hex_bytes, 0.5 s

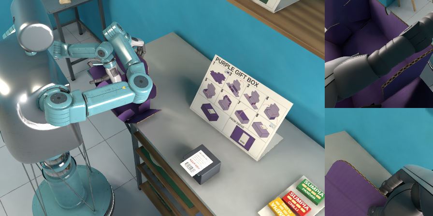R -130 1043 1265, 0 100 0, 81 0 59, 0, tips 15 38 123, 22 51 124, 4 51 125. L -269 1275 1302, -19 96 23, -66 -29 69, 96, tips 122 -1 31, 27 -144 95, 4 -159 94. Base. Camera 2091, -1 74 67, 100 1 0

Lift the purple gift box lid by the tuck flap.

7FB75D86C800800800FE98088317DC7F87D97E98057DE7EB8008008008008008000008008008007F980980C800800800800800800
